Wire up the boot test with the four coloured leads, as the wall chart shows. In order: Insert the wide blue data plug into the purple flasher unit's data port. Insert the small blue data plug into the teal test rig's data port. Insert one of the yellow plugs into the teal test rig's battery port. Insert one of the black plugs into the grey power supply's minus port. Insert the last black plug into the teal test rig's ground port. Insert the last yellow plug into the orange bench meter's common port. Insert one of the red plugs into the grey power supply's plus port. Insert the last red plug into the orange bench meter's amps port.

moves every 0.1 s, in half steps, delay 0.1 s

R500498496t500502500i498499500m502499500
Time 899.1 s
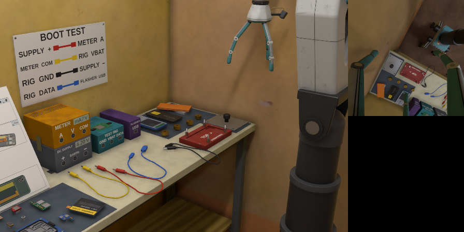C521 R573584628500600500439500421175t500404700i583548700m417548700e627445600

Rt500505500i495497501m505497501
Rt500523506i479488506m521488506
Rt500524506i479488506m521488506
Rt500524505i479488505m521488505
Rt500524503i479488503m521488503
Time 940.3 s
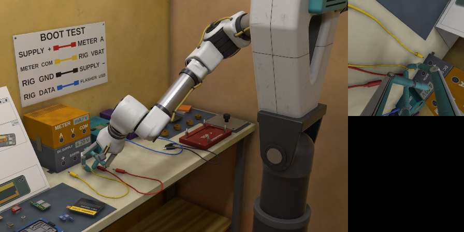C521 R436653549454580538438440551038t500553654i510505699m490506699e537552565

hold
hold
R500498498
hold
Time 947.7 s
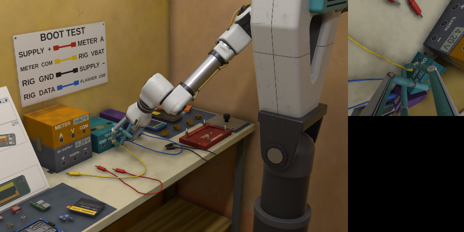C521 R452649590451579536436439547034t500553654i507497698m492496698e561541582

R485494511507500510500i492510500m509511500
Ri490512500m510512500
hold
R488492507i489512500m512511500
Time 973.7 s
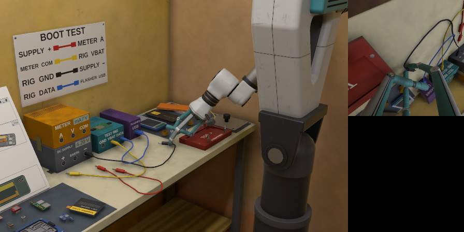C521 R499654604440580503420440504040t500553654i511506700m489506700e606533586

hold
Ri493496498
Ri491496497m509496498
Ri487495495m514495496
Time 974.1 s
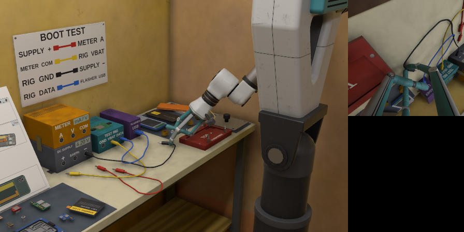C521 R499654604440580503420440504034t500553654i508503699m492503699e606533586

Ri482493493m518494494
Ri480494492m520494492
Ri478495491m522495491
Ri477497491m523496491
Ri476499491m523498491
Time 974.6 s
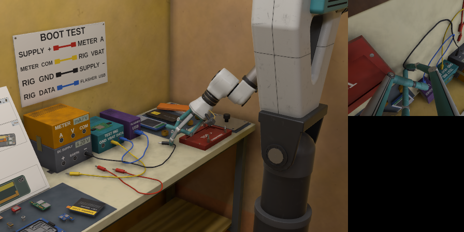C521 R499654604440580503420440504034t500553654i508502699m492502700e606533586

hold
hold
R500492496
R500486496
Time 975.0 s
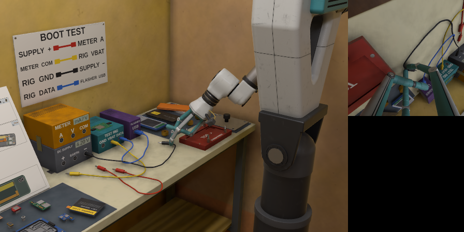C521 R499654604440580503420440504034t500553654i508503699m492503700e606533586

R498476498
R498468498
R500470498
R500476498
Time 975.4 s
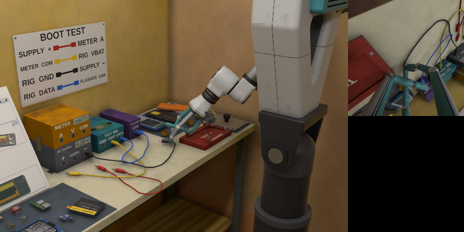C521 R499651604440580503420440504034t500553654i508503699m492503700e606530587

R500484498
hold
hold
hold
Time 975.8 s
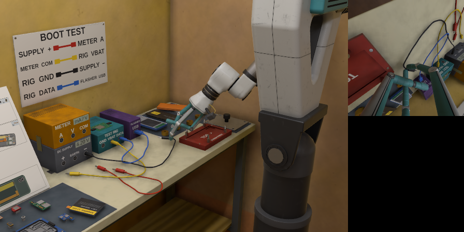C521 R499649604440580503420440504034t500553654i508503699m492503700e606527587

R498490492500502500500
R493482488500506500500
R483468479500514500500
R472454471500520498500
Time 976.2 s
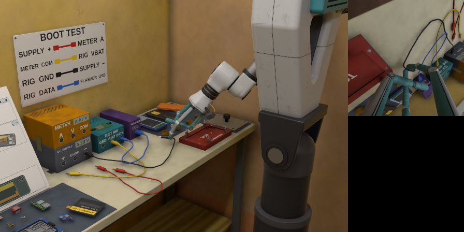C521 R498647603440580504420440506034t500553654i508503699m492503700e606527587

R460440460500524498500
R449436451500526498500e478474507
R439446443500526498500e468496506
R429464438500526498500e458526502
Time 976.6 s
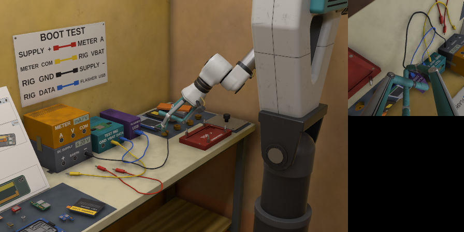C521 R491638597442580513421441517032t500553654i506503699m494504699e603521588

R418480434500526498500e444544501
R414490434500526498500e428552498
R412492435500526498500e414544497
R413494437500526498500e402538493
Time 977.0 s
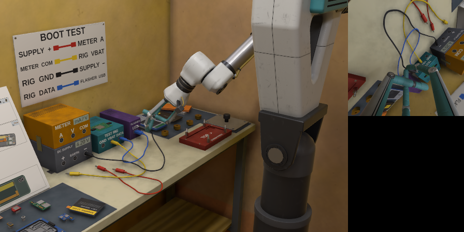C521 R478635587446581521424442530032t500553654i506503699m494504699e594527589

R415502436500528498500e397534489
R419514438500528498500e393540482
R429536448500526500500e400550473
R440558459500524500500e412558467
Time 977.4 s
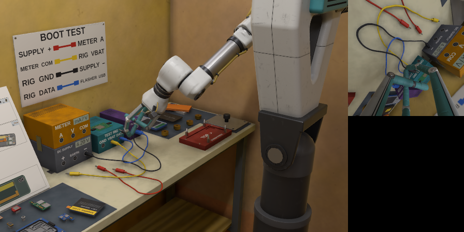C521 R463636578451582529429443542032t500553654i506503699m494504699e576533587

R449562481500520500500e430552468
R456556498500514500500e444542471
R466538508
R476522509
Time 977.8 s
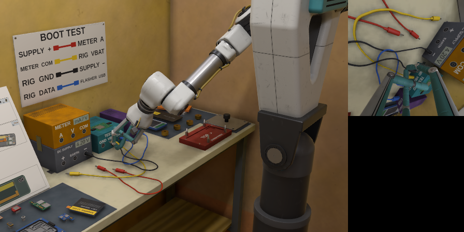C521 R454647575455582534434443550032t500553654i506503699m494504699e562542582

R488508505
hold
hold
hold
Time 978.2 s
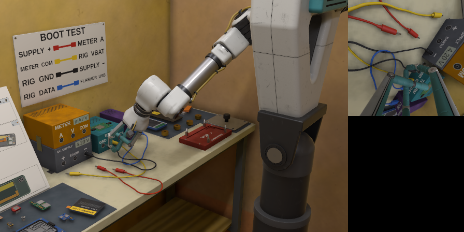C521 R452649576455582534434443550032t500553654i506503699m494504699e559544580

R500498500
R498498502
R494498504
R490496505
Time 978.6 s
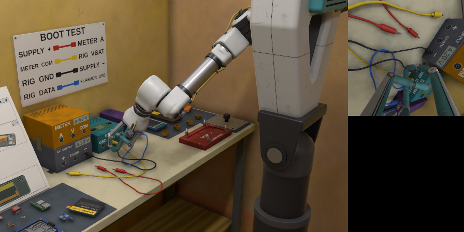C521 R452649577455582534434443550032t500553654i506503699m494504699e559544580

R488496507
R488496507
R488496509
R488496507
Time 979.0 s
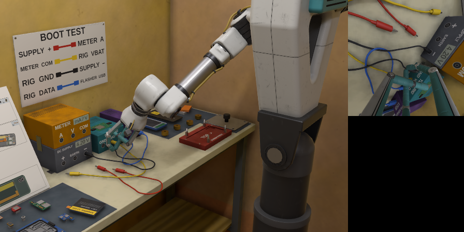C521 R450649578455582534434443550032t500553654i506503699m494504699e558544580

R492498504
R494498502
hold
hold
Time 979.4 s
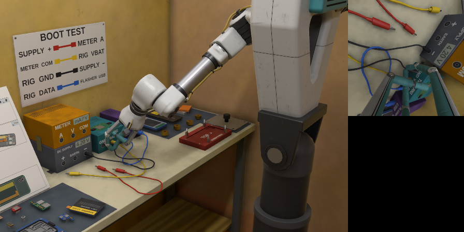C521 R449649579455582534434443550031t500553654i505502698m493502699e557544579

hold
R500496498
R504496496
R511496489
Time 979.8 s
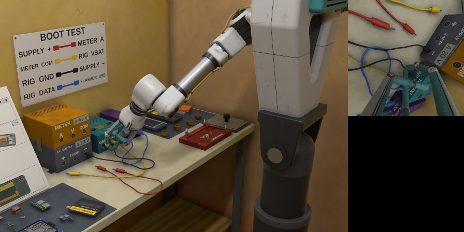C521 R449649579455582534434443550031t500553654i505502698m493502699e557544579

R517496485502502498500
R519496483
R515496487
R510498491500500500500
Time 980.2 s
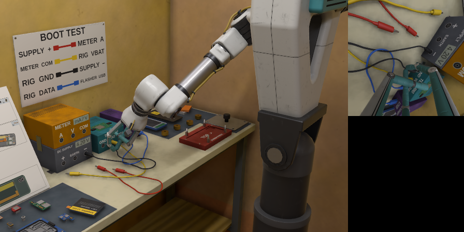C521 R451649578456583535434444550031t500553654i505502698m493503699e558544580

hold
hold
hold
R498496498498502496500e486488501
R494494500493504490500
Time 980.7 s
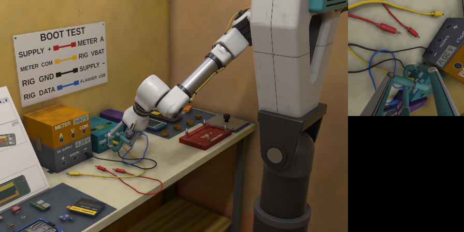C521 R452649577455583535434444550031t500553654i505502698m493503699e559544580

R488492503487510481500
R484494505482514471500
R482492505480514471500
R482492503483512475500
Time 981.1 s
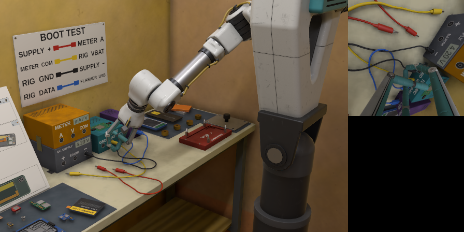C521 R451649578465588531432453556031t500553654i505502698m493503699e553540579

R486494503489508483500
R488496505
R488496505
R490496505
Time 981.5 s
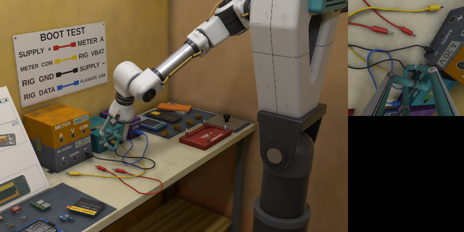C521 R449649579477594526430466563031t500553654i505502698m493503699e545537577

R492496502500500500500
R494496504
hold
hold
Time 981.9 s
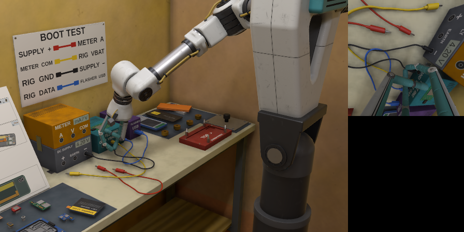C521 R448649579478594525430467564031t500553654i505501698m493501699e544537576

hold
R498496500
R500496498
R502498496
R504498496
R504498496
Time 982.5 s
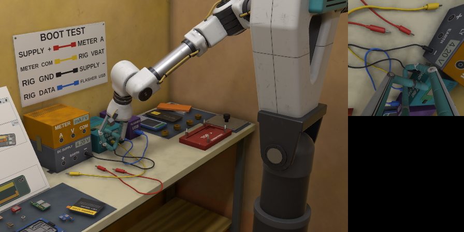C521 R448649579478594525430467564031t500553654i505501698m493501699e544537576

R504498496
hold
hold
hold
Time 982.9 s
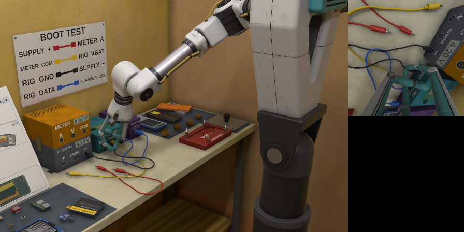C521 R449649579478594525430466563031t500553654i505502698m493502699e544537576

R504496496
R506496494e500494502
R511496489
R515496487
R515498487
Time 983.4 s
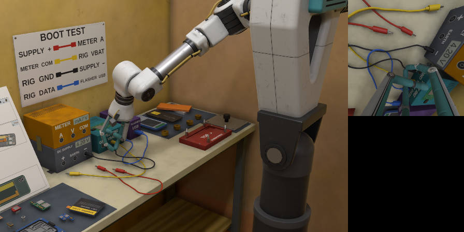C521 R450649578478594525430466563031t500553654i505502698m493502699e545536577

R513498489
hold
hold
hold
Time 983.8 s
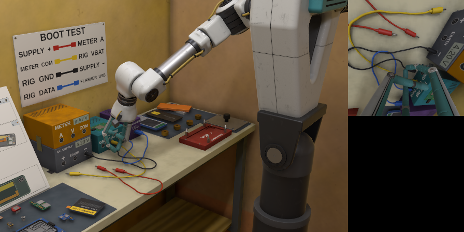C521 R452649577478594525430466563031t500553654i505502698m493502699e546536578

hold
R500496498500498502500
R498496500502496506500
R496498502502492508500
R494498504505490512500
R490498507505490510500
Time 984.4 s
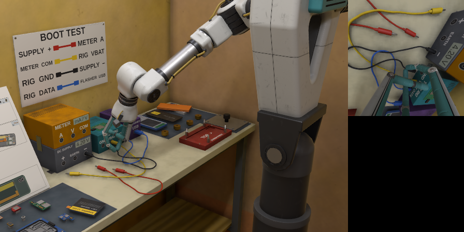C521 R451649577475593526430464562031t500553654i505502698m493502699e548536578

R490498507
R488498507
R488498507500498502500
R490498505
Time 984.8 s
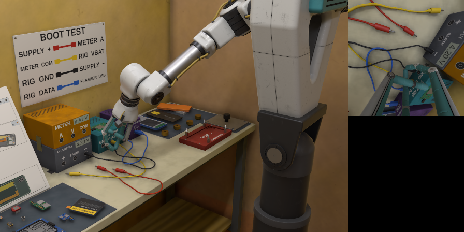C521 R449649579470592526429460558031t500553654i505502698m493502699e549537579

R494498502
hold
R498496500
hold
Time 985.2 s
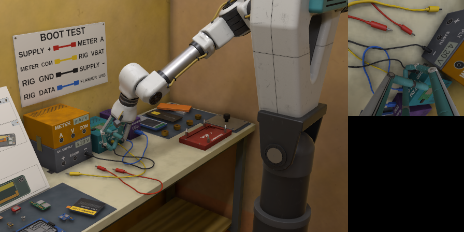C521 R448649579469592526429460558031t500553654i505502698m493502699e549538578

hold
R498498500
R496498502
R492498504504500504500
R488498507506500508500
R488498509513500515500
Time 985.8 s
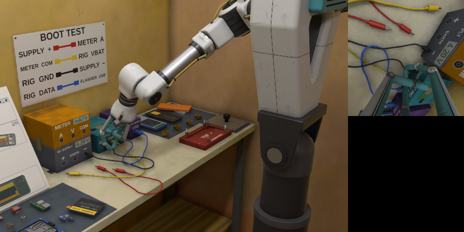C521 R447649580469591526429459557031t500553654i505501698m493502699e548538578

R488496509517502521500e522524501
R487496511522500529500e528534501
R485496511524500531500
R483496511524500533500i497507501m505506500
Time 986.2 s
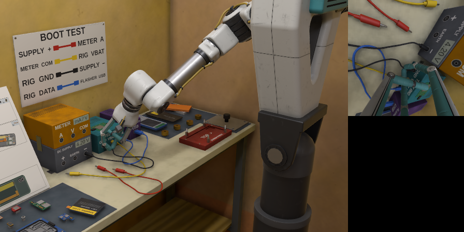C521 R446649582458584535435446553033t500553654i505496697m493496698e551542578

R483496511524500533500i495513502m509513500
R485496513519500527500i496516504m509513501
R483496513515500521500i498517505m508513502
Ri499517505m508513502
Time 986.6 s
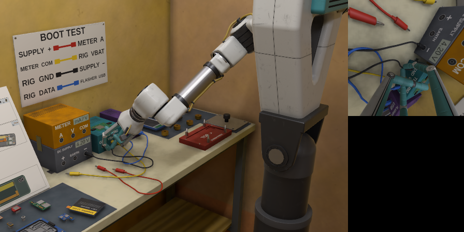C521 R445648582446572543444431546035t500553654i505493696m492493697e557550577

R481494515i501519505
R485494513
R488496509
R494498504
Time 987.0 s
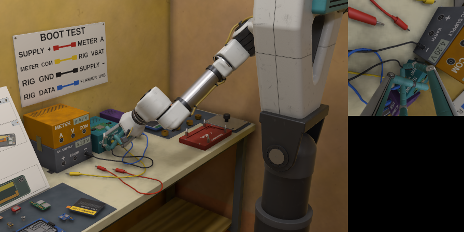C521 R445648582444570544446429545036t500553654i505493696m493492697e558552576

R500500500
R502502498
R502502498
R500500498i494506499m507507498
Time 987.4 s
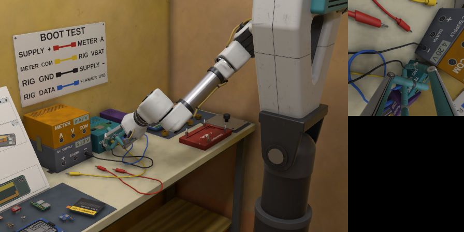C521 R446649581444569545447428545032t500553654i506500699m493499699e560553576

Ri491506498m511507496
Ri488505496m512507495
Ri485505495m516507494
Ri483504495m520505494
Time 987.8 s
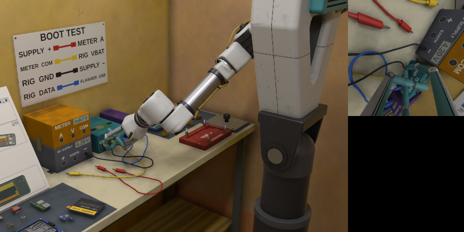C521 R446649581443569545447428544032t500553654i506503698m493503698e560554576

Ri481503494m523503493
Ri496509496m510508495
Ri502512497m505510496
Ri503512497m500512497
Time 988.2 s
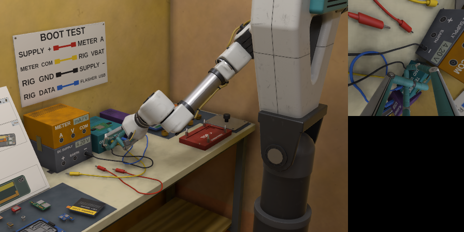C521 R447650581443569545447428544034t500553654i507505697m495505696e560554576

Ri509512501m495509500
Ri513509505m487506505
Ri505496504m492495505
Ri498491503m497492504
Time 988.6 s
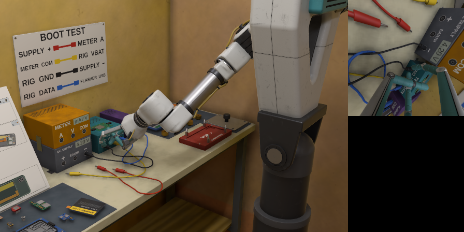C521 R446649581443569545447427544052t500553654i517517698m488515697e560554576

Ri494491501m502493501
Rm502496500
hold
hold
R504490496m501500500e500490504
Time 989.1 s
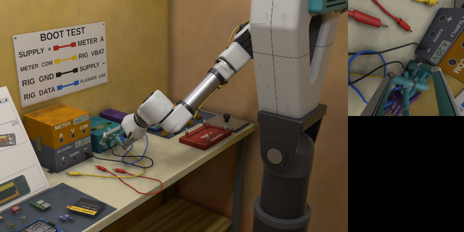C521 R446649581443569545448427544041t500553654i512507699m488507699e560554576

R506484492
R509470481500498498500
R508462468500492498500
R497460452500482496500
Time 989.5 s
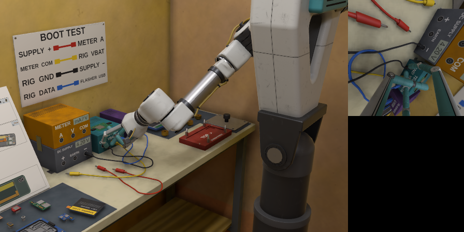C521 R447647580443569545447427544041t500553654i512507699m489507699e561552577

R485466439500474494500e493470512
R472476431497466490500
R466484428497462490500
R464490428497458488500
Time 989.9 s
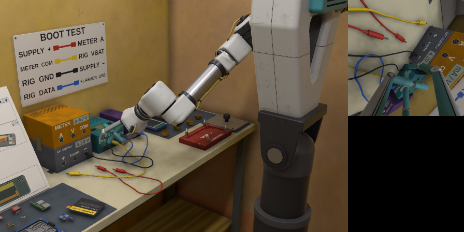C521 R445642571440571537440429537041t500553654i512507699m489507699e560547579

R462492428497458490500e466468500
R460496430497458490500e458464498
R458498430495458490500
R461500436495460488500
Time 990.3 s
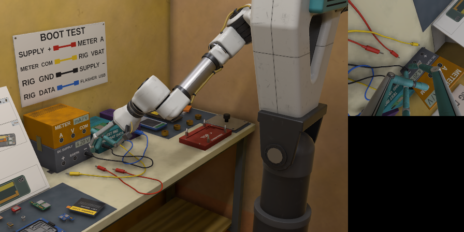C521 R438641558437575521428434521041t500553654i512507699m489507699e554542579

R465500444497462488500
R474500457498470492500
R482500471498478494500
R493498484
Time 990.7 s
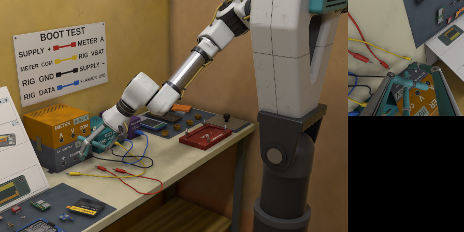C521 R432642547439579506421439505041t500553654i512507699m489507699e546537577

R498498492500494498500
R500496496
hold
hold
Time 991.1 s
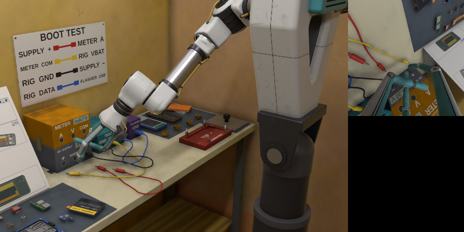C521 R431642545440580502420440502041t500553654i512507699m489507699e544535577

hold
hold
hold
R502500498
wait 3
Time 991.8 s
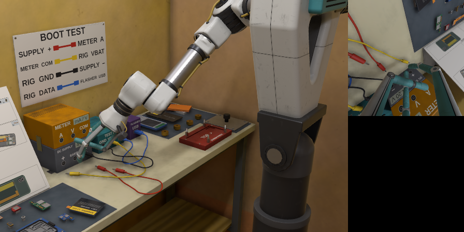C521 R431642545440580502420440502041t500553654i512507699m489507699e544535577

R500502496
R500508496
R500518494500502500500
R500528496
R500540494
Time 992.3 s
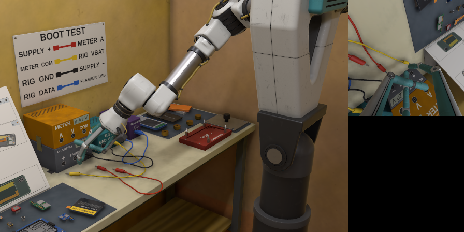C521 R431644545440580502420440502041t500553654i512507699m489507699e544536576

R500548494500502500500e497538484
R498546494e495536482
R496538496e495530484
R492524496e495522488
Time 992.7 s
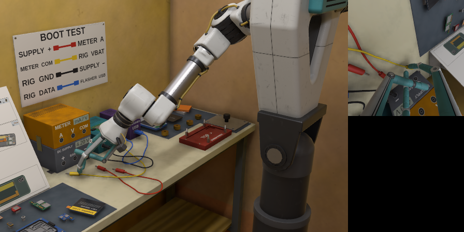C521 R430652544440580502420440503041t500553654i512507699m489507699e543542574

R490510499e494512492
Re496504496
hold
hold
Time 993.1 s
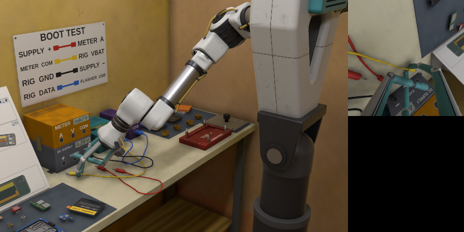C521 R429654544440580502420440503041t500553654i512507699m489507699e542545572

hold
Ri491495499m508495499
hold
Ri490494498m509495498
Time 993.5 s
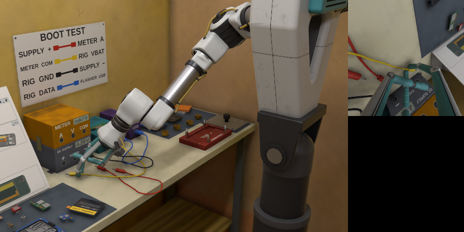C521 R429654544440580502420440503036t500553654i509505699m491505699e542545572

Ri488493496m512494497
Ri484491494m516492495
Ri482490492m518493493
Ri480492491m521493491
